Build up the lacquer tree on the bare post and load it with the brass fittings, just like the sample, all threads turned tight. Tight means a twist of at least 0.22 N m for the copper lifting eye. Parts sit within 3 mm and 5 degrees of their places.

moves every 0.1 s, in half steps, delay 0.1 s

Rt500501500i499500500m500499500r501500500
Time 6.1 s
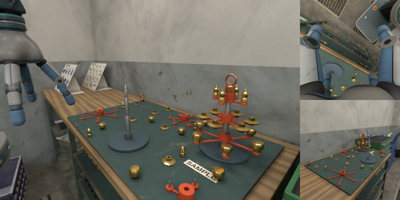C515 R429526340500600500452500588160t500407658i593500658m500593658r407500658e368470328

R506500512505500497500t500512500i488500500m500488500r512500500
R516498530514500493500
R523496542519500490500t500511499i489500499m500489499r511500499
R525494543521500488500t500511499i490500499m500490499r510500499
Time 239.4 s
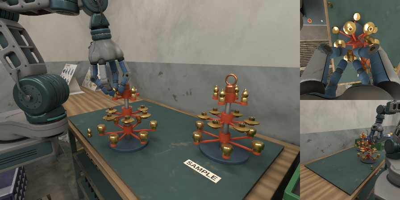C515 R470526387512599510599489492028t500477658i523500658m500524657r477500657e392466375

R500500498e503494453
Re504492454
Re506492456
Re507492459
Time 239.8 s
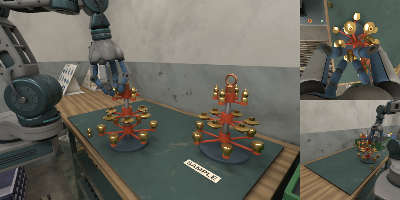C515 R470527387512599510599489492027t500477658i523500658m500523657r477500657e393464366

Re509492463
Re508492467
Re507492469
Re508492473
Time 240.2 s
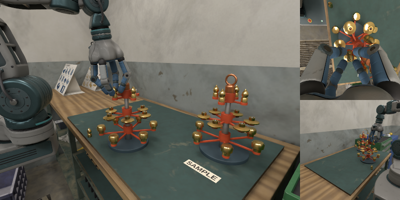C515 R470526387512599510599489492027t500477658i523500658m500523657r477500657e394463358

Re507492477
Re506492481
hold
Re505496487
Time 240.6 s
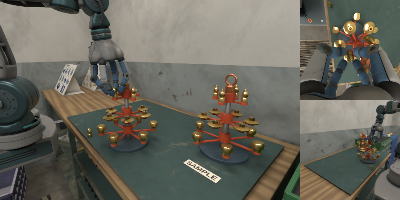C515 R470526387512599510599489492027t500477658i523500658m500523657r477500657e396461353

hold
Rt500498500i502500500m500502500r498500500
R501488502t500497500i503500500m500503500r497500500
R501476502m500503500
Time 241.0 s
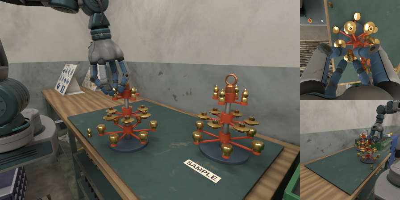C515 R470526387512599510599489492029t500476658i524500658m500524657r476500657e396460351

R495464495500498502500
R490460490499498504500
R479474475498500508500e498496491
R466496459500502510500
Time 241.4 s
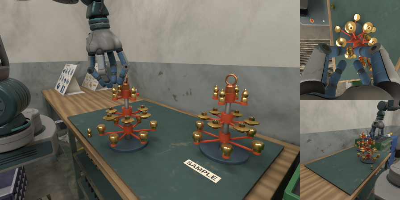C515 R468518384509599509599491493033t500474658i526500658m500526657r474500657e396460351

R449522443501502513500
R442544439501502515500
R438562449500502516500
R434572464501500515500
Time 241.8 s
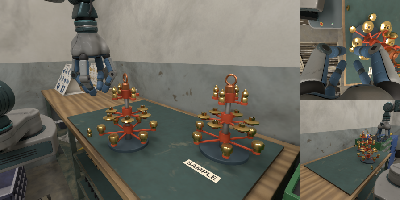C515 R457525374501600509600500491033t500474658i526500658m500526657r474500657e391460349

R443576499499500512500
R452574530498500510500
R465562545497498505500
R478546544496498501500
